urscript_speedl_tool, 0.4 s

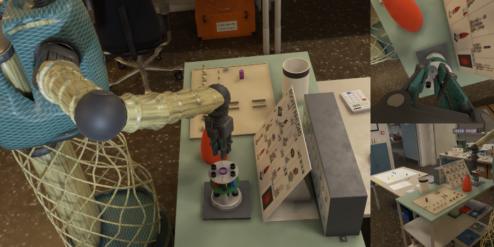R -23 1120 1091, -1 100 1, 80 1 -61, 20. Base. Camera 1349, -9 67 74, 99 13 0

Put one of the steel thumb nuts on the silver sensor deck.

speedl(in_tool([-0.010, 0.005, 0.035, -0.01, 0.01, 0.00]), a=5)
rq_move(255)
set_base([0.000, 0.000, 0.000])
